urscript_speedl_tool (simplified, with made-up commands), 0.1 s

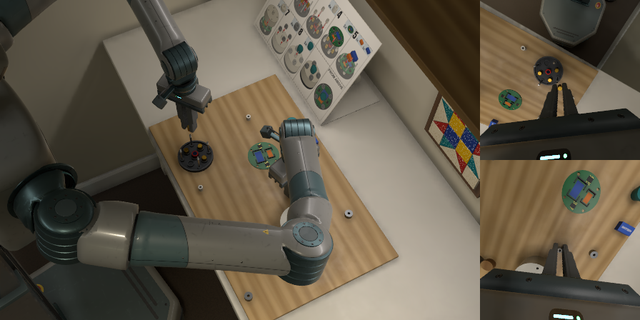R 95 1506 814, 0 100 0, 73 1 68, 12. L -169 1439 976, 0 100 0, -89 0 46, 12. Base. Camera 1534, -2 86 52, 100 2 0

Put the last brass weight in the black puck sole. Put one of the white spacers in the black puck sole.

right: speedl(in_tool([0.000, 0.000, 0.000, 0.00, 0.00, 0.00]), a=5)
right: rq_move(236)
left: speedl(in_tool([0.137, -0.063, 0.001, 0.01, 0.02, -0.06]), a=5)
left: rq_move(235)
set_base([0.000, 0.000, 0.00])
